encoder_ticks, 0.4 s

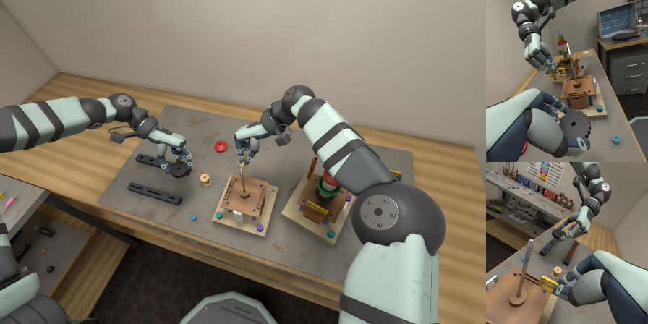R joints 112 3 48 55 0 -70 -58, 524 51 184, -41 5 -91, 6 100 3, 0, tips 13 32 104, 14 44 106, 5 38 55, -8 36 48. L joints 135 41 15 90 -12 -63 -54, 461 217 168, -48 -26 -84, -48 88 0, 30, tips 13 -9 104, 12 -66 105, 6 -37 55, -8 -35 49. Torso joints 679. Base. Camera 219 -87 675, 50 23 -83, 32 -94 -7
3319,2087,2591,2669,2049,1254,1389,0,13,32,104,14,44,106,5,38,55,-8,36,48,3583,2513,2214,3074,1913,1334,1437,30,13,-9,104,12,-66,105,6,-37,55,-8,-35,49,679,0,0,2048

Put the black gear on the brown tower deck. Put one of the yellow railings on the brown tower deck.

3318,2056,2605,2719,2062,1308,1422,0,15,40,102,14,41,103,5,38,55,-8,36,48,3584,2512,2215,3076,1914,1335,1438,15,13,-17,104,14,-60,105,6,-37,55,-8,-35,49,680,0,0,2048
